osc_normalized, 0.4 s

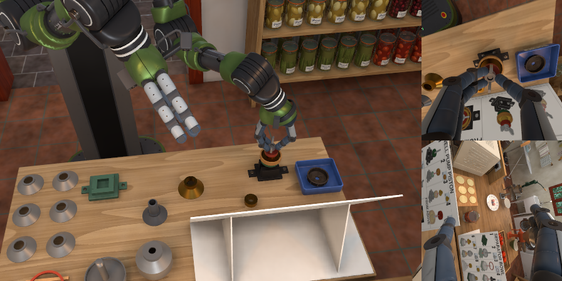R 792 159 484, 75 34 -57, 65 -21 73, 126, tips 0 -75 146, 12 74 147, -12 74 147. L 578 431 121, 0 0 -100, 50 87 0, 11, tips 0 14 146, 12 -14 147, -12 -13 147. Camera 1242 59 968, -64 19 -74, 30 95 -1

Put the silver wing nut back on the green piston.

[0.000, 0.001, 0.000, 0.000, 0.000, 0.000, -1.00, 0.000, 0.000, 0.000, 0.000, 0.000, 0.000, 0.000, 0.000, 0.000, 0.003, -0.002, -0.002, 0.000, 0.000, 0.000, 0.59, 0.000, 0.095, 0.017, 0.000, -0.096, 0.014, 0.000, -0.096, 0.013]
